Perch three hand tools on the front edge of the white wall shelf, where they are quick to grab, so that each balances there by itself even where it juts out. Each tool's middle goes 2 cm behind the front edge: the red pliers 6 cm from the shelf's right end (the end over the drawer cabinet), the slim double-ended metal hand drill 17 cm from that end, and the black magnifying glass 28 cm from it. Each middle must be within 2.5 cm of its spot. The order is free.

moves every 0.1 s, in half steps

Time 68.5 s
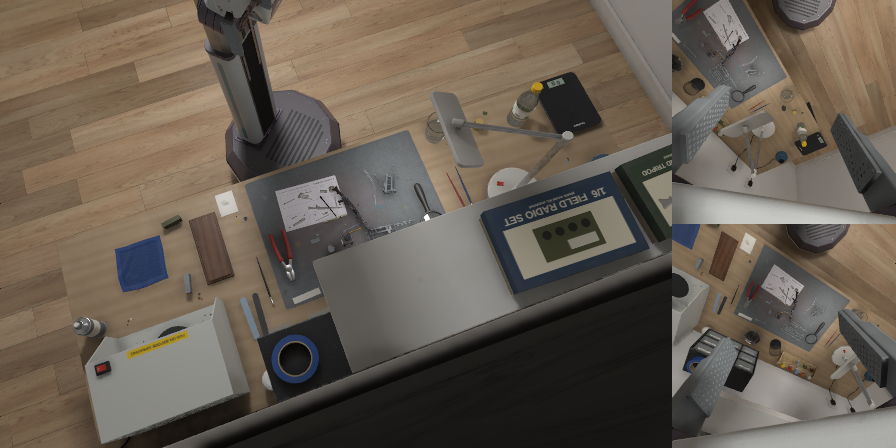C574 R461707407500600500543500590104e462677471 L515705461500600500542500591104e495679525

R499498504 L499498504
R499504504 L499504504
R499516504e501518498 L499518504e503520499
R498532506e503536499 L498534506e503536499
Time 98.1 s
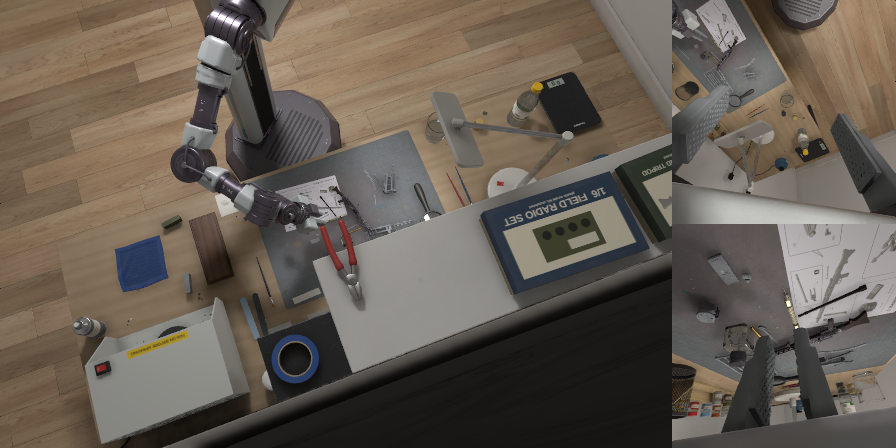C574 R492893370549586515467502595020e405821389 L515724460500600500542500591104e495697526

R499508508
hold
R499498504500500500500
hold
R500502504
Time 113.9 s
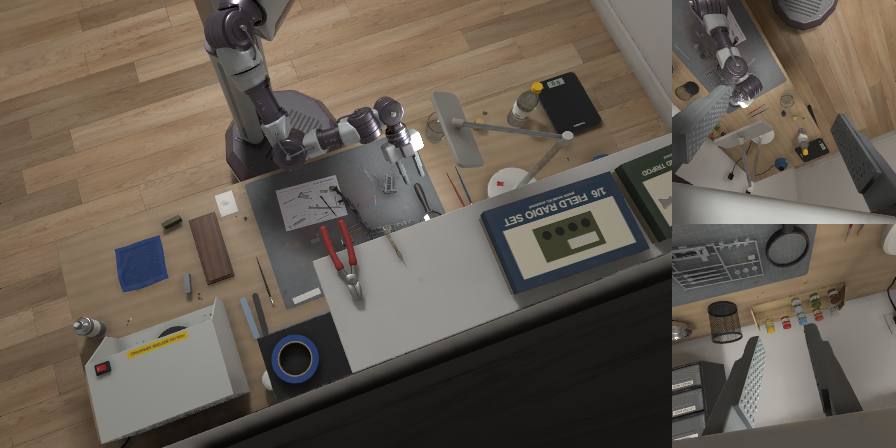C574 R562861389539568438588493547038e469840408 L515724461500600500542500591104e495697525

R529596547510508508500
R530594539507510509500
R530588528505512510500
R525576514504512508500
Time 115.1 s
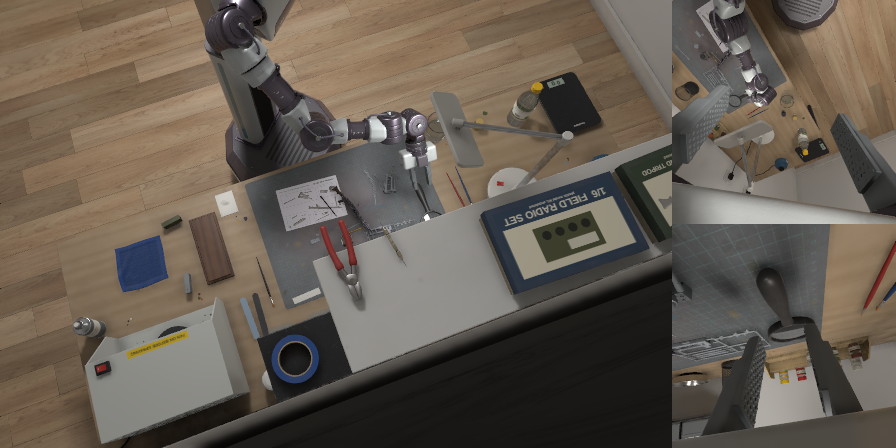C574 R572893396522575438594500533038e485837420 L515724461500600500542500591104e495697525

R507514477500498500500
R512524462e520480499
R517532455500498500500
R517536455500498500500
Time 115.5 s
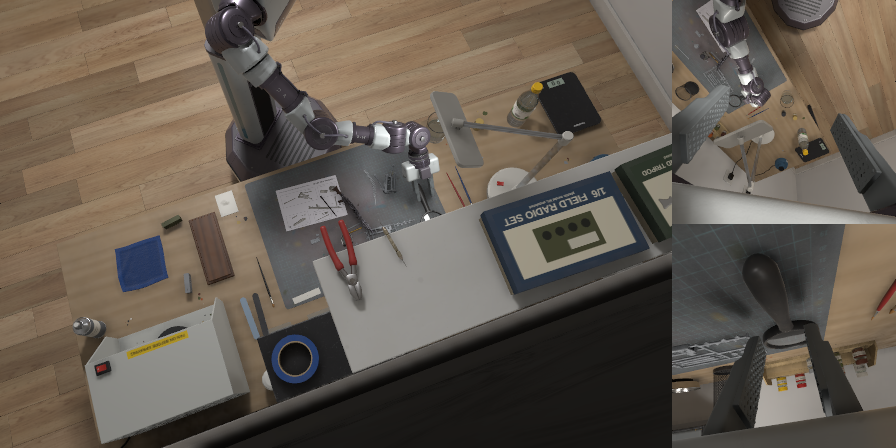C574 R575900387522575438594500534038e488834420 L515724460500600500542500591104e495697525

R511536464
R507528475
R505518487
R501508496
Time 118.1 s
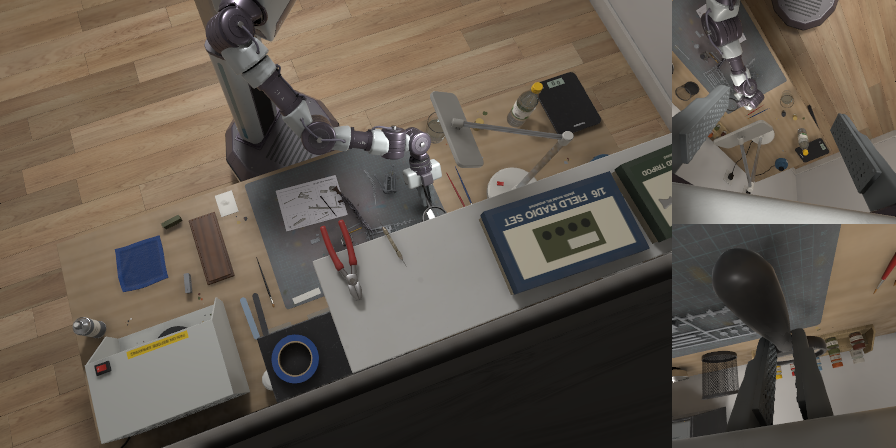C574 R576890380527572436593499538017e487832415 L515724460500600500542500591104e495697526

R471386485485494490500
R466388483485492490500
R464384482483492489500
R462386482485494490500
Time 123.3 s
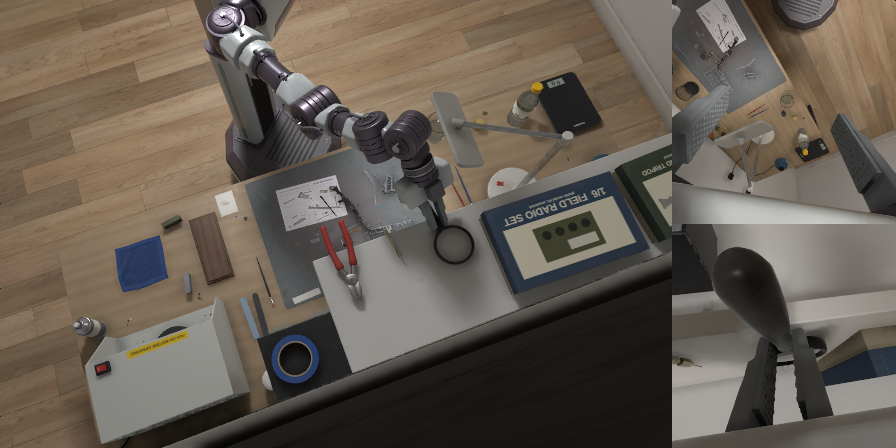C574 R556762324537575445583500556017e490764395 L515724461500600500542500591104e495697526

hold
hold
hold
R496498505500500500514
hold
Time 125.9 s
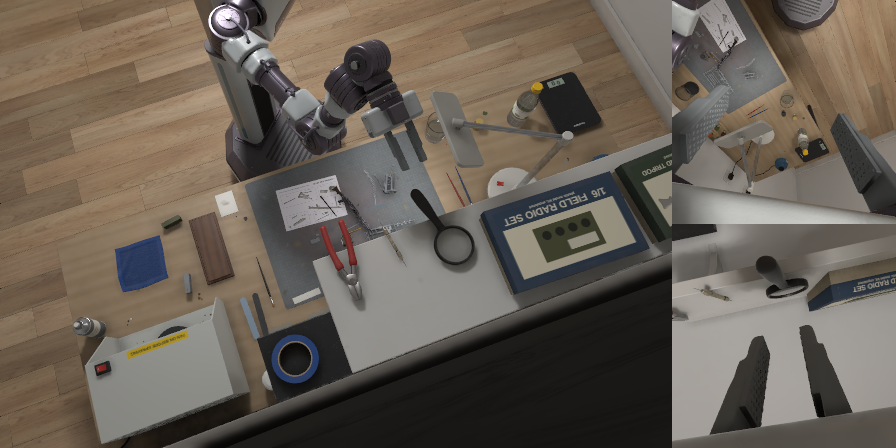C574 R542741348543541420588501548031e491785395 L515724461500600500542500591104e495697526

hold
hold
R498496506
R499496504
hold
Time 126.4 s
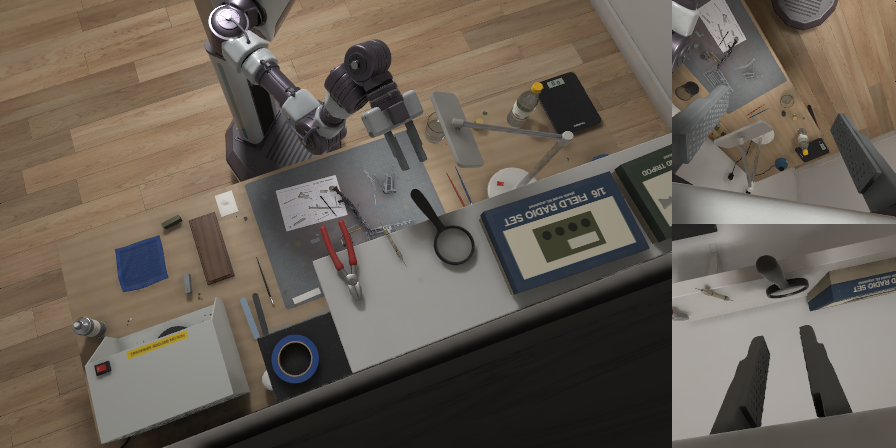C574 R542740348543541420588501548031e491785395 L515724461500600500542500591104e495697526

R499496502
hold
hold
hold
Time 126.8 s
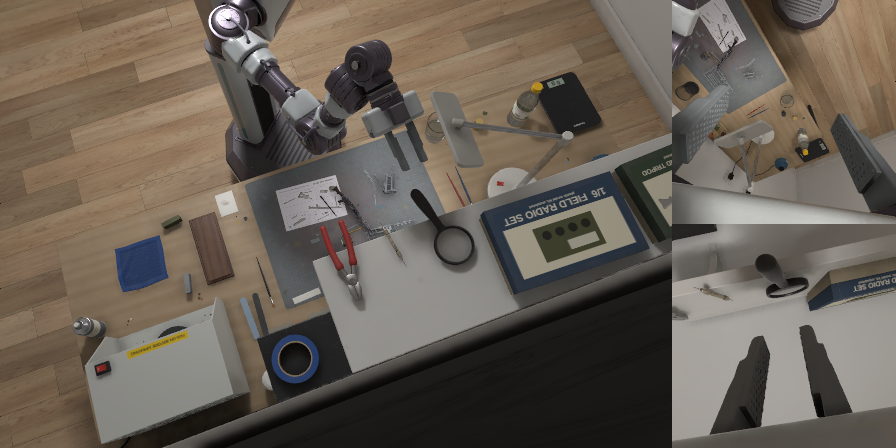C574 R542740348543541420588501548031e491785395 L515724461500600500542500591104e495697526

hold
hold
hold
hold
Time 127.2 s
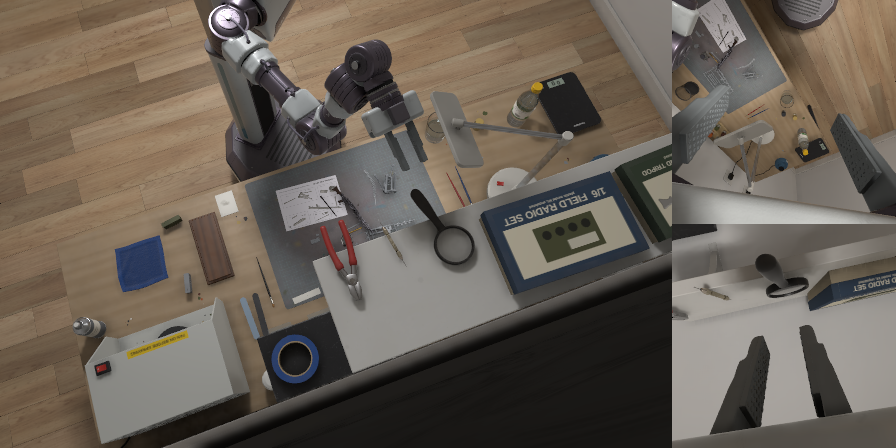C574 R542740348543541420588501548031e491785395 L515724461500600500542500591104e495697526

done
